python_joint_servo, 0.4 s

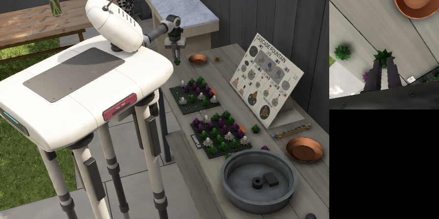R joints -63 97 88 63 85 95 148, 792 340 911, 1 0 -100, 54 -84 0, 12. Torso joints 574. Base. Camera -524 -981 1959, 53 60 -60, 69 -72 -10
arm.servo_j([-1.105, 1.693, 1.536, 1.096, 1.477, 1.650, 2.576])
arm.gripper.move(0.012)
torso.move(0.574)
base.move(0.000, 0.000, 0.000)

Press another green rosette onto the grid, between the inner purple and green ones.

arm.servo_j([-1.268, 1.712, 1.471, 1.549, 1.432, 1.667, 2.213])
arm.gripper.move(0.000)
torso.move(0.575)
